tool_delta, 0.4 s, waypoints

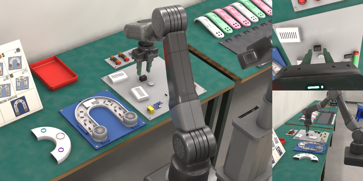R 103 1208 1656, 0 100 0, 84 0 54, 39. Base. Camera 1259, 4 62 78, 100 -6 0

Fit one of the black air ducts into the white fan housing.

R499498526500500499500 B500500500
